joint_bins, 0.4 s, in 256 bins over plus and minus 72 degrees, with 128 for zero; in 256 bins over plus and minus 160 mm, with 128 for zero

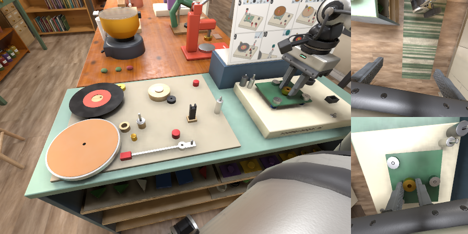R joints 81 109 -80 106 -87 91 -80, 258 -547 85, 0 0 -100, 97 -24 0, 27. L joints 126 85 -95 124 111 -113 103, 291 350 210, 0 0 -100, -87 50 0, 110. Torso joints 319. Base. Head -32 48. Camera 107 -42 391, 57 -35 -74, -53 -85 0

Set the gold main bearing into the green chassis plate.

127 128 126 128 128 125 128 85 128 128 128 128 128 128 128 255 128 128 128 128 128 128
